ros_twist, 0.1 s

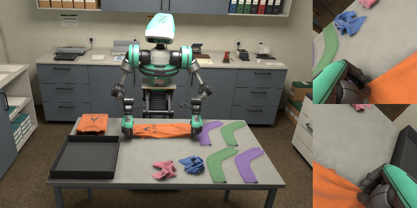R 539 -207 37, -23 0 -97, 97 0 -23, 0, tips 20 41 123, 25 57 127, 3 55 126, -13 48 121, -27 50 110. L 525 218 39, -23 -1 -97, -97 0 23, 0, tips 17 -46 121, 22 -59 126, 4 -52 123, -12 -50 122, -27 -52 109. Base. Camera 2074 -109 1012, -90 4 -44, 3 100 3

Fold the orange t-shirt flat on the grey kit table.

right_twist: {linear: {x: 0.052, y: 0.005, z: -0.028}, angular: {x: 0.05, y: 0.10, z: 0.02}}
right_gripper: {position: 0.000}
right_thumb: {thumb_x: 0.000, thumb_y: 0.000, thumb_z: 0.000}
right_index: {index_x: 0.000, index_y: 0.000, index_z: 0.000}
right_middle: {middle_x: 0.000, middle_y: 0.000, middle_z: 0.000}
right_ring: {ring_x: 0.000, ring_y: 0.000, ring_z: 0.000}
right_little: {little_x: 0.000, little_y: 0.000, little_z: 0.000}
left_twist: {linear: {x: 0.053, y: -0.008, z: -0.028}, angular: {x: -0.04, y: 0.08, z: -0.01}}
left_gripper: {position: 0.000}
left_thumb: {thumb_x: 0.000, thumb_y: 0.000, thumb_z: 0.000}
left_index: {index_x: 0.000, index_y: 0.000, index_z: 0.000}
left_middle: {middle_x: 0.000, middle_y: 0.000, middle_z: 0.000}
left_ring: {ring_x: 0.000, ring_y: 0.000, ring_z: 0.000}
left_little: {little_x: 0.000, little_y: 0.000, little_z: 0.000}
cmd_vel: {linear: {x: 0.000, y: 0.000}, angular: {z: 0.00}}
